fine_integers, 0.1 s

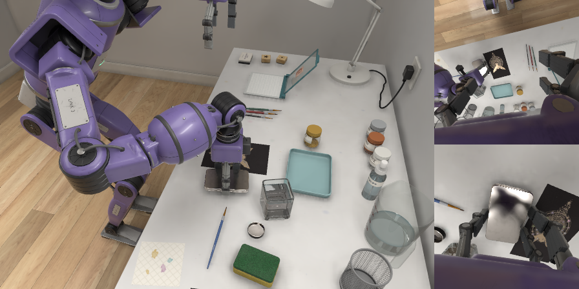R 570 -243 19, 0 0 -100, -19 98 0, 81. L 486 -43 350, 0 0 -100, 0 100 0, 128. Camera 713 -870 746, -19 71 -68, 97 26 -1
56965,-24339,1911,2996,-31261,-16,8060,48638,-4282,35014,7,31416,-6,12798

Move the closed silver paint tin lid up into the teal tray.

56914,-24041,4243,3008,-31280,-23,5965,48641,-4277,35015,3,31416,-8,12800
